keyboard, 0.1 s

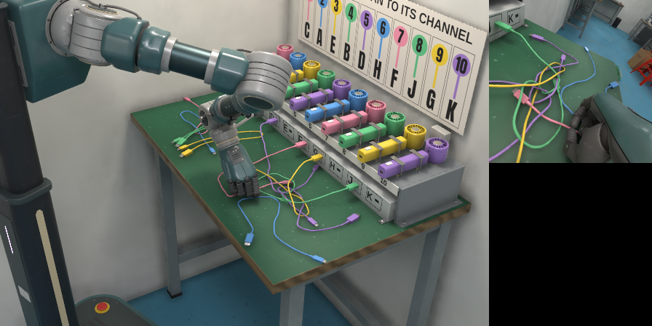R 18 897 1224, 18 98 12, 37 5 -93, 0, tips 18 45 106, 19 61 107, 6 44 75, -10 40 66, -21 39 60. Base. Camera 892, 0 55 83, 100 0 0

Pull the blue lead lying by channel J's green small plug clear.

> thumb 1 7 -4 index 1 -8 -4 middle 0 0 -2 little 1 0 -2
